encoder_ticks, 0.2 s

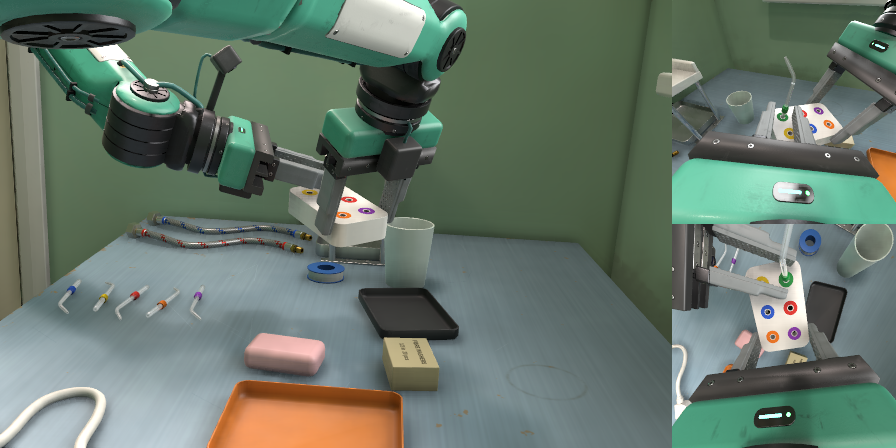R joints 103 41 -108 72 -56 69 -67, 729 -253 145, 6 43 -90, 100 -1 7, 67. L joints 102 -2 -118 84 17 -55 -78, 737 -181 172, 90 -35 -26, -40 -90 -16, 26. Torso joints 527. Camera 300 -861 322, 54 81 -24, 84 -54 5
3216,2517,821,2865,1406,2836,1286,67,3213,2028,711,3005,2244,1426,1159,26,527

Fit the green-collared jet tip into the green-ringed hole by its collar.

3216,2517,821,2866,1406,2835,1286,57,3218,2036,713,3030,2243,1411,1162,26,528
